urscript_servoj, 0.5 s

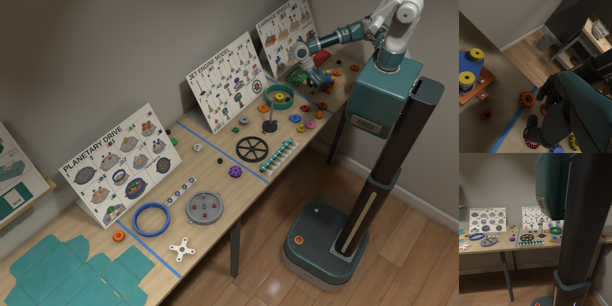R joints 55 61 -80 103 92 -103 -141, 340 -279 82, -1 1 -100, -100 -7 1, 15, tips 18 26 107, 17 68 107, 6 43 75, -10 40 66, -21 39 59. Torso joints 827. Base. Camera -65 1089 1351, 34 -51 -79, -84 -55 0
servoj([0.9516, 1.0629, -1.3922, 1.7981, 1.6081, -1.7959, -2.4658])
rq_move(216)
set_thumb([0.018, 0.026, 0.107])
set_index([0.017, 0.068, 0.107])
set_middle([0.006, 0.043, 0.075])
set_ring([-0.010, 0.040, 0.066])
set_little([-0.021, 0.039, 0.059])
set_torso([0.827])
set_base([0.000, 0.000, 0.0000])

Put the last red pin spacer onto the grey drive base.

servoj([0.9081, 1.0086, -1.4151, 1.5116, 1.5558, -1.7165, -2.6442])
set_little([-0.021, 0.039, 0.060])
set_base([0.000, 0.000, -0.0001])
